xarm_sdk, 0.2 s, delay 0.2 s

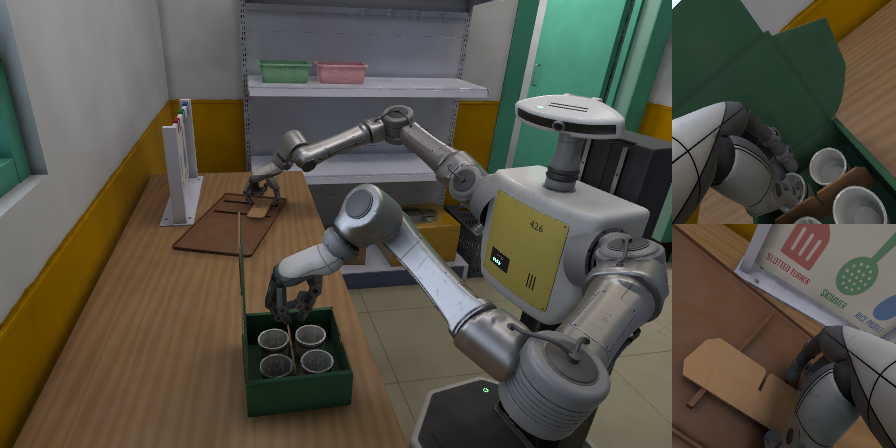R 564 -711 20, 0 0 -100, 90 -45 0, 38, tips 13 13 128, 16 88 129, 7 47 80, -11 43 71. L 679 62 133, 7 -1 -100, -98 19 -7, 10, tips 16 -37 135, 26 -64 136, 7 -63 135, -11 -43 71. Base. Camera 863 694 619, -34 -84 -43, -93 36 4
right.set_servo_cartesian([564.0, -711.0, 19.7, 180.0, 0.1, 63.6])
right.set_gripper_position(312)
right.move_thumb(13.1, 13.4, 127.8)
right.move_index(16.3, 88.4, 129.2)
right.move_middle(6.6, 47.1, 80.0)
right.move_ring(-10.7, 43.3, 71.4)
left.set_servo_cartesian([678.5, 61.6, 132.8, -176.1, 0.5, -101.1])
left.set_gripper_position(82)
left.move_thumb(16.3, -37.2, 134.7)
left.move_index(25.6, -63.9, 135.6)
left.move_middle(6.8, -63.0, 134.9)
left.move_ring(-10.6, -43.5, 71.1)
base.move(0.0, 0.0, 0.0)

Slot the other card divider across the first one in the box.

right.set_servo_cartesian([564.5, -711.1, 15.4, 180.0, 0.1, 63.5])
right.set_gripper_position(233)
right.move_thumb(13.8, 20.2, 125.2)
right.move_index(16.4, 82.1, 126.2)
right.move_middle(6.7, 47.1, 80.1)
right.move_ring(-10.7, 43.3, 70.5)
left.set_servo_cartesian([678.6, 61.6, 132.5, -176.1, 0.5, -101.1])
left.set_gripper_position(85)
left.move_thumb(16.4, -37.3, 134.7)
left.move_index(25.6, -63.1, 135.6)
left.move_middle(6.8, -62.4, 134.9)
left.move_ring(-10.6, -43.5, 71.2)
base.move(0.0, -0.2, 0.0)
